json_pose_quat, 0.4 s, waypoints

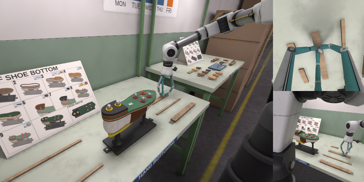R 458 -369 28, 0 0 -100, -53 85 0, 12, tips 0 -10 198, 13 6 198, -12 4 198. Base. Camera 242 495 482, 39 -80 -45, -89 -46 5
{"arm": {"position": [0.458, -0.369, 0.028], "rotation": [0.002, -0.274, 0.962, -0.001], "gripper": 0.012, "thumb": [0.000, -0.010, 0.198], "index": [0.013, 0.006, 0.198], "middle": [-0.012, 0.004, 0.198]}, "base": [0.000, 0.000, 0.000]}

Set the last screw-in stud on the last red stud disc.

{"arm": {"position": [0.458, -0.369, 0.042], "gripper": 0.000, "thumb": [0.000, -0.010, 0.197], "index": [0.007, 0.004, 0.196], "middle": [-0.006, 0.003, 0.197]}}
